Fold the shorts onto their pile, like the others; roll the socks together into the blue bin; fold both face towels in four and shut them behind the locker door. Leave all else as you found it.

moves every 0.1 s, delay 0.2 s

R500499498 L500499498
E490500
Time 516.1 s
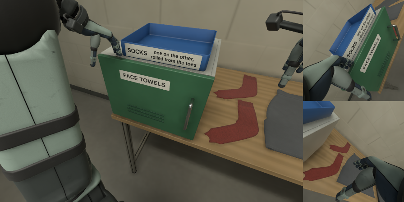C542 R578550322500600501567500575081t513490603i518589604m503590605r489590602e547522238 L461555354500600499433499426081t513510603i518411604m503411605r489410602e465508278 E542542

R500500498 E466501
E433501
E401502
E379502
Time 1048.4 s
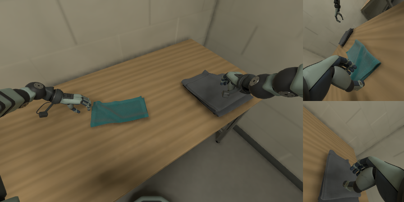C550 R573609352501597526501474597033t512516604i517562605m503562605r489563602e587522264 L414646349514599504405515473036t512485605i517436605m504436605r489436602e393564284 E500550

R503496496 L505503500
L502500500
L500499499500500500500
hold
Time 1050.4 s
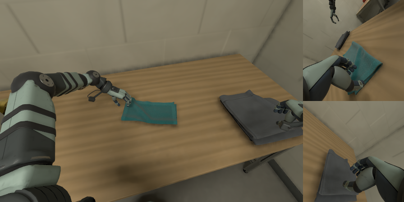C549 R609607320508597525528474592033t512516604i517562605m503562605r489563602e595522230 L458650368514599498402514510036t512485605i517436605m504436605r489436602e418569315 E517549

L501510498
L502510498
L502510499
L501509499
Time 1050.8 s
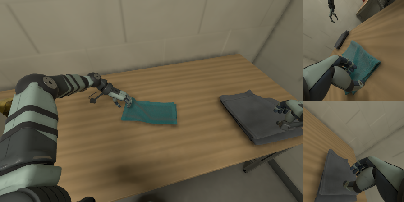C549 R609607320508597525528474592033t512516604i517562605m503562605r489563602e595522230 L459653368514599498402514510036t512485605i517436605m504436605r489436602e419571315 E517549

L500508498
L500505499
L500504499
L500502499
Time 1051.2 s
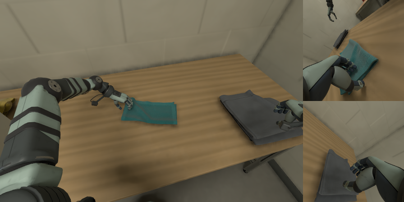C549 R609607320508597525528474592033t512516604i517562605m503562605r489563602e595522230 L459658368514599498402514510036t512485605i517436605m504436605r489436602e420575316 E517549

L500501498
hold
hold
hold
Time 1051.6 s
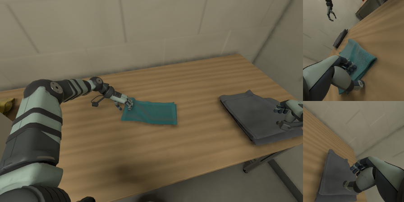C549 R609607320508597525528474592033t512516604i517562605m503562605r489563602e595522230 L459659368514599498402514510036t512485605i517436605m504436605r489436602e420576316 E517549

L500500499
L500501499
hold
L500501498
L500502498
Lm499500501
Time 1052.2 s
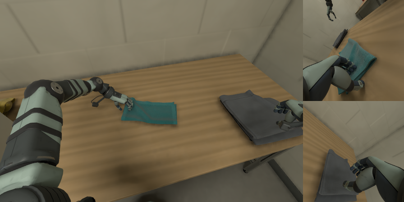C549 R609607320508597525528474592033t512516604i517562605m503562605r489563602e595522230 L459659368514599499402514510036t512485604i517436605m504436605r489436602e420577316 E517549

hold
L500503499
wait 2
Lt500498500i500501500m500503499r500502500
Lt500497499m500502499r500503500
Lt501485497i500507499m500505498r500505500
L500502498t502473492i500514497m501508498
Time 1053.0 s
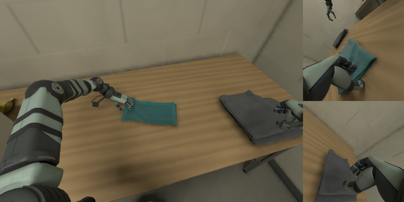C549 R609607320508597525528474592033t512516604i517562605m503562605r489563602e595522230 L459659368514599499402514511036t513485604i517436605m503436606r489437602e420577316 E517549

Lt503469490i500517496m501509498r500503500
Lt499510502i500497501m500498501r500497500
Lt498522505i500491502m500494502
Lt498523505i500493502m499496502r500499500
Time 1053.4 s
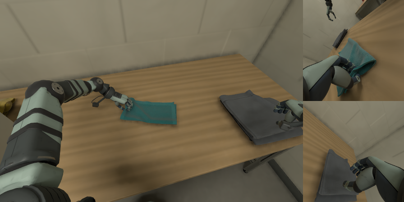C549 R609607320508597525528474592033t512516604i517562605m503562605r489563602e595522230 L459660368514599498402514511007t514464599i517446603m504444603r489442602e420577316 E517549

Lt499511503i500496502m500498502
Lt500500501i500502501m500503501r500504500
Lt501492499i500504499m500502499r500505500
Lt502476493i500514496m500508497r500506500
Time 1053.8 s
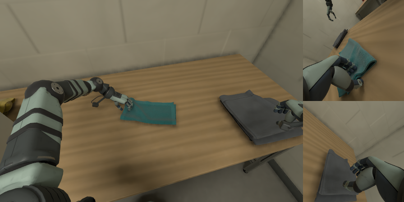C549 R609607320508597525528474592033t512516604i517562605m503562605r489563602e595522230 L459659368514599499402514511030t512482604i517439606m503439605r489440602e420577316 E517549

Lt504467487i500518494m500510496
Lt502477491i500513496m500507498
Li499511497m500505499r500503500
Lt501489495i499510497
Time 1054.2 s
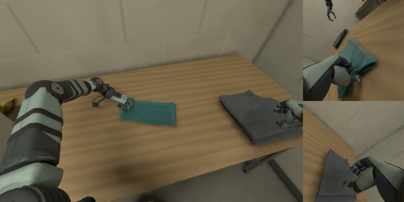C549 R609607320508597525528474592033t512516604i517562605m503562605r489563602e595522230 L459660368514599498402514511005t514464600i518448604m503446603r490446602e420577316 E517549

Lt502486494i499513496m500505499r500503500
Lt503481490i500516494m500507498r500503500
Lt503479489i499517494m501508498
Lt503477486i499520492m501509497r500502500
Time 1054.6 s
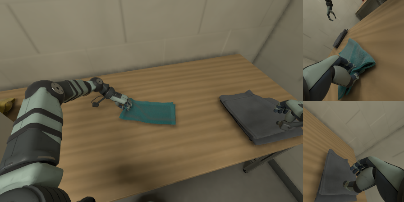C549 R609607320508597525528474592033t512516604i517562605m503562605r489563602e595522230 L459660368514599499402514511002t514462601i518448604m503448604r490449602e420577316 E517549

Lt503476486m501509497r500502500
Lt504475485i500521491m500509497r500502500
Lr500502500
Lt504475484i500522491m500510496r500502500
Lt503475484r500502500
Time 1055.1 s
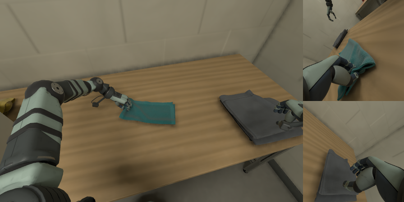C549 R609607320508597525528474592033t512516604i517562605m503562605r489563602e595522230 L459659368514599499402514511000t514462601i518448605m503450604r490452602e420577316 E517549

Lr500502500
Lt504474484i501523490m501510496
Lt505474484
Lr500501500
hold
Lr500501500
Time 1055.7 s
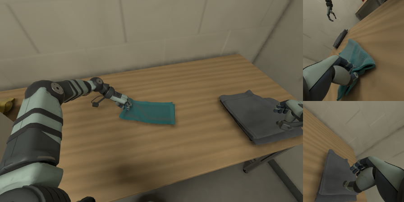C549 R609607320508597525528474592033t512516604i517562605m503562605r489563602e595522230 L459659368514599499402515511000t513461601i516448605m503451605r489454603e420577316 E517549

hold
Li500524490
hold
L499500499500500501500t504473483r500501499
L499498499m501510495r500502499
L500495498500500502500m501510495
L501492498t503472482i497524489m501510495
L503488498500500502500
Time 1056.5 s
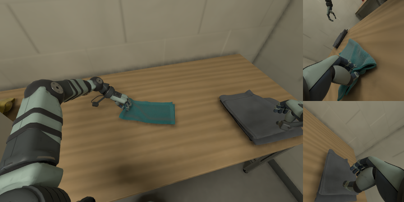C549 R609607320508597525528474592033t512516604i517562605m503562605r489563602e595522230 L459659368514599499402514511000t515462602i519449606m503452604r489455602e420576316 E517549

L503487498501500502500
L503486499501500502500
L502488498500500502500
L502491498
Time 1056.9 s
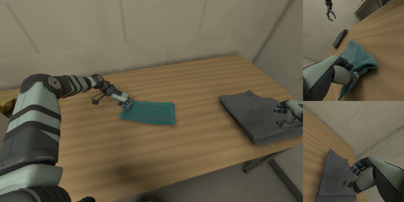C549 R609607320508597525528474592033t512516604i517562605m503562605r489563602e595522230 L460655368511599499401511511000t515462602i519449606m504453604r489456602e421571316 E517549

L502494499500500501500
L501497499
L500498499r500501500
hold
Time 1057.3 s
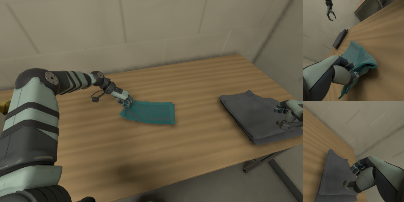C549 R609607320508597525528474592033t512516604i517562605m503562605r489563602e595522230 L461651368509600499401509511000t515462602i519449606m504453604r489456602e422567316 E517549

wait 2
L502496499
L504491498
L507487498501499501500
L509484498501499502500
